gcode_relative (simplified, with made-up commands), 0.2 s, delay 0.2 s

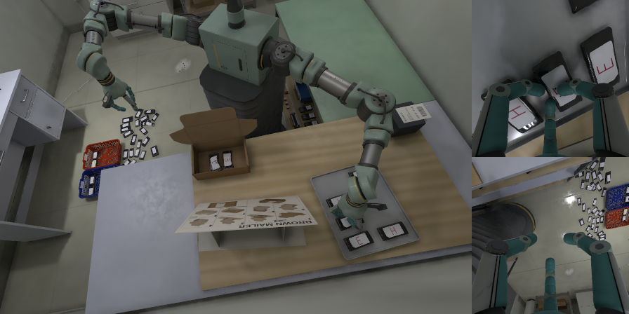R 465 -314 1059, 0 0 -100, -6 -100 0, 50, tips 0 -33 147, 28 16 147, -29 16 147. L 403 682 856, 13 16 -98, 61 76 21, 21, tips 0 20 133, 16 -9 133, -14 -9 133. Base. Camera 698 496 1785, -30 -32 -90, -52 84 -13

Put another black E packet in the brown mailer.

T1 G91 G1 X0.0 Y0.0 Z0.0 A0.0 B0.0 C0.0 S50.2
T2 G91 G1 X0.2 Y0.4 Z3.7 A0.0 B0.0 C0.0 S6.3
T2 M100 (thumb) 0.0 -2.4 -0.6
T2 M100 (index) -2.1 1.1 -0.6
T2 M100 (middle) 2.3 1.5 -0.3
